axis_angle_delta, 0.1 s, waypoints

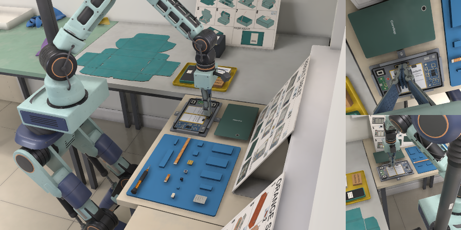R 499 189 814, 0 0 -100, 0 -100 0, 0. Base. Camera 889 -959 1642, -35 75 -57, 93 37 -8

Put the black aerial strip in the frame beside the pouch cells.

position: 0.1 -1.8 1.3; gripper: 1.8
base: 0.0 0.0 0.0
